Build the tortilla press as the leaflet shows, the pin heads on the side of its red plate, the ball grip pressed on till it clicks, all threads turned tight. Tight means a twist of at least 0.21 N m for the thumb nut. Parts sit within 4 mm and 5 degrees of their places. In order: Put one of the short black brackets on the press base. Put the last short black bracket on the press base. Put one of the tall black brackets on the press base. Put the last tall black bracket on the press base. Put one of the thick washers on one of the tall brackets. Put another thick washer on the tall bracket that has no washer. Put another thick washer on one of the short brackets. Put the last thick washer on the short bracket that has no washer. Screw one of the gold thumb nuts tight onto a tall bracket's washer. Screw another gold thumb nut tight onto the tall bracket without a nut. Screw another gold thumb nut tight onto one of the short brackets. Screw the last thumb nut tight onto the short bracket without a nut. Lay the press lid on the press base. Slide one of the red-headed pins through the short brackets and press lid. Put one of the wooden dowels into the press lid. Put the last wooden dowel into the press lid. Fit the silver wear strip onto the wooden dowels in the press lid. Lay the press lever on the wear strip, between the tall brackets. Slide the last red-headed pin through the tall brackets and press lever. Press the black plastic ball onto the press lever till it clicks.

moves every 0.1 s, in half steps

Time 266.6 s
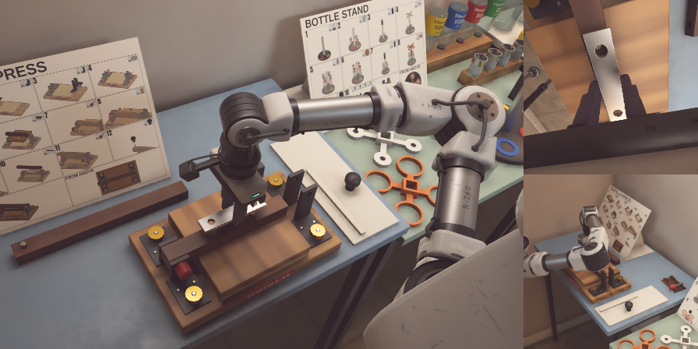C549 R512686388500600501445499584027e602628400

R498504484
hold
hold
hold
R500506502e500492502
R502512502e500494502
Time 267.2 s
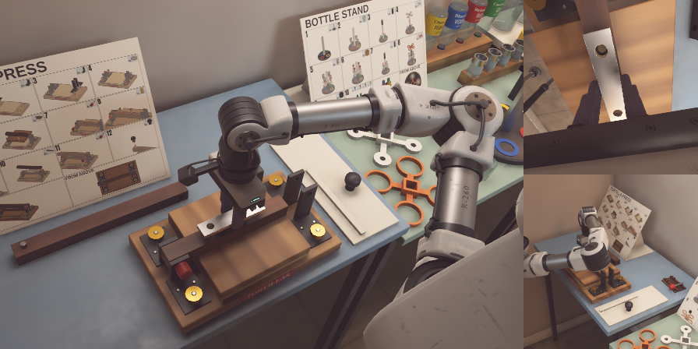C549 R512686387500600501445499584027e602628400

R502512500e500506504
R500510498e500508502
R498508500
R500508500
R500508500
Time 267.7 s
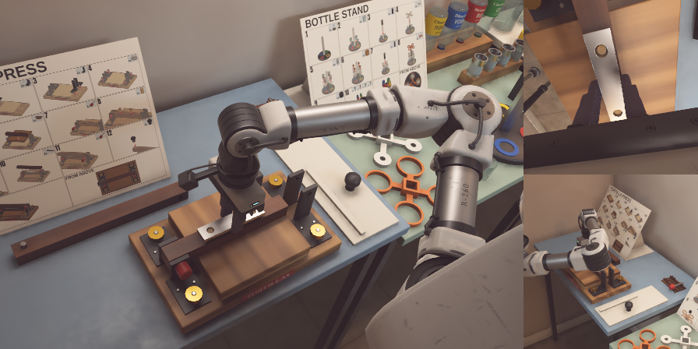C549 R512689387500600501445499584027e602629401

R500506500
R500504500
hold
hold
R500502500500500500521
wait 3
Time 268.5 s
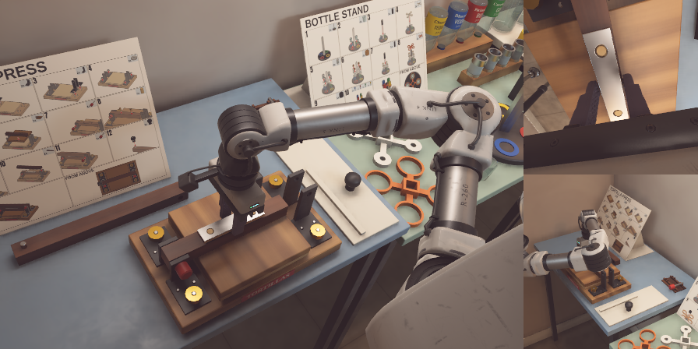C549 R512690387500600501445499584033e602629401

hold
hold
R496490500
R488472502
R460468507
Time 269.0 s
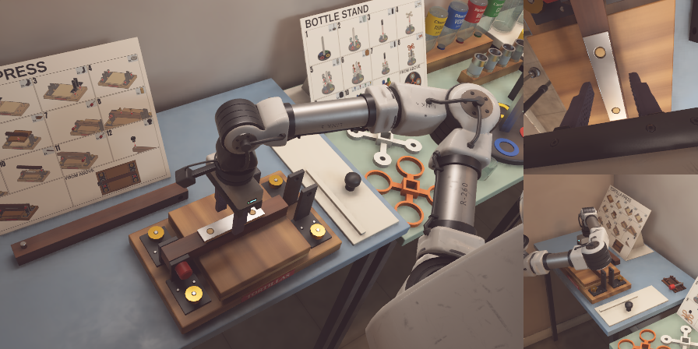C549 R510687388500600501445499584048e600628401

R420482515
R394498521
R386508523
R386512521
R384512521502502502500
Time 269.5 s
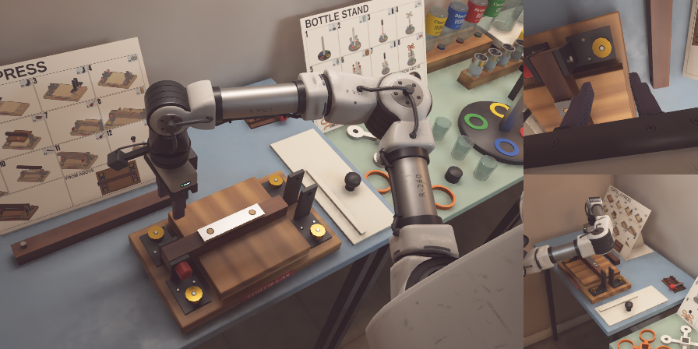C549 R481687393500600500445500584048e574628404

R386516521
R388522521
R396538521
R410556517
R438562513
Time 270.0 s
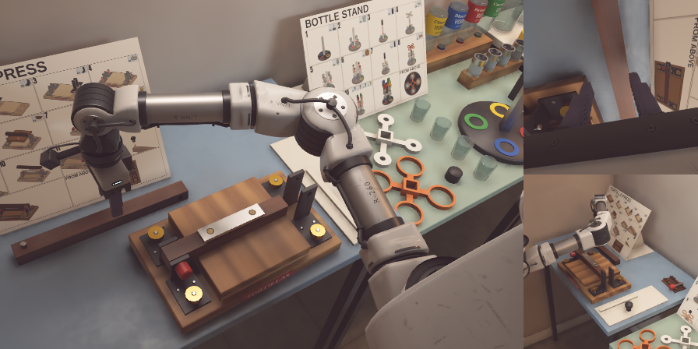C549 R453696398500600500446500584048e546636400

R468554508
R488536504
R498516502
hold
hold
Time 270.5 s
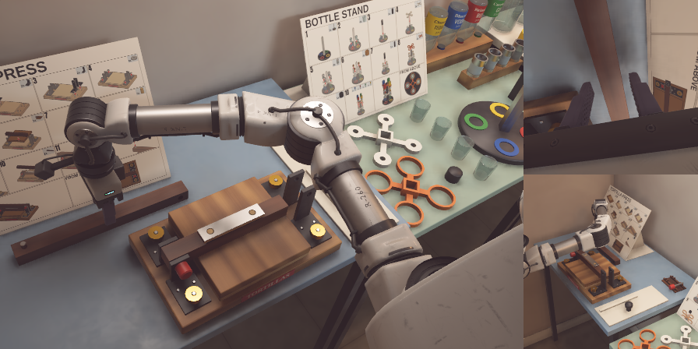C549 R451702398499600500446499584048e542640399

R500500500
R500506500
R500516500
R500528498500502500500
R500534498
R500532500
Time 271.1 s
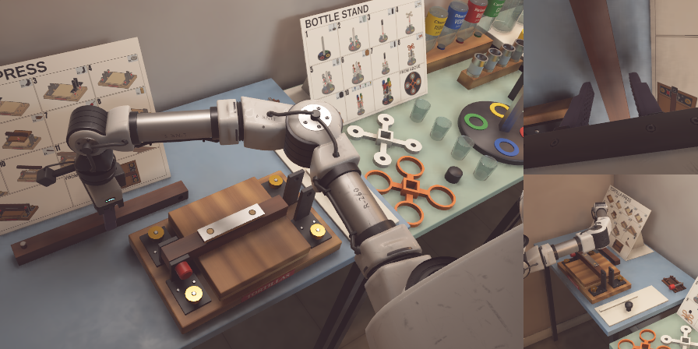C549 R451708398499600500447499585048e541643400

R500522500
R500512500
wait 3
R500500500500500500460
R500500500500500500460
R500500500500500500460
